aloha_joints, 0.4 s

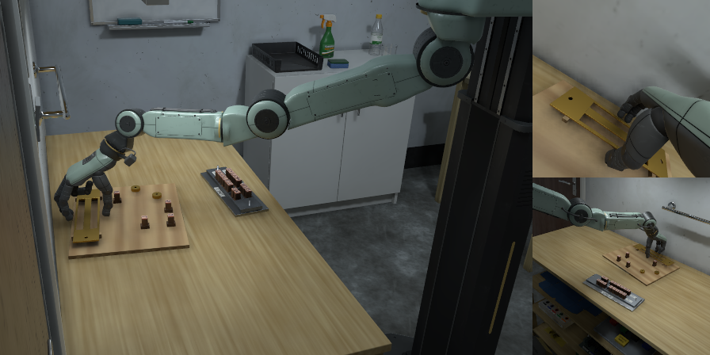R joints 23 60 27 16 -53 -27, 863 -260 31, 2 0 -100, 100 -3 2, 70, tips 19 11 149, 31 100 150, 8 100 149, -13 48 80. Torso joints 543. Base. Camera 795 1110 774, -26 -86 -43, -96 26 4
[0.399, 1.054, 0.474, 0.285, -0.919, -0.473, 0.61, 0.019, 0.011, 0.149, 0.031, 0.100, 0.150, 0.008, 0.100, 0.149, -0.013, 0.048, 0.080, 0.543, 0.000, 0.000, 0.000]

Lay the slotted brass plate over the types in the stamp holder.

[0.400, 1.058, 0.466, 0.287, -0.914, -0.476, 0.57, 0.019, 0.015, 0.149, 0.031, 0.096, 0.150, 0.008, 0.097, 0.149, -0.013, 0.048, 0.080, 0.543, 0.000, 0.000, 0.000]
